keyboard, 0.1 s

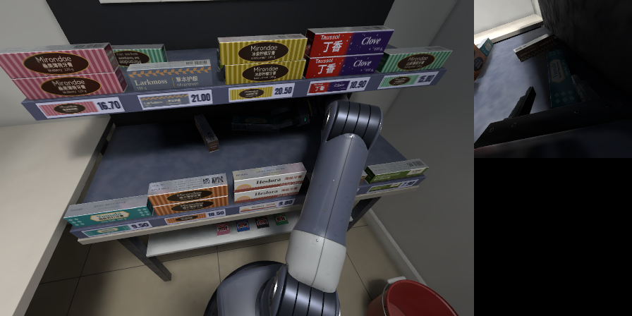R 148 438 639, -91 40 6, 4 -5 100, 76. Base. Head -10 46. Camera 493, 0 72 70, 100 0 0

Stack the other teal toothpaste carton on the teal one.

> a1 f1 w5 k1
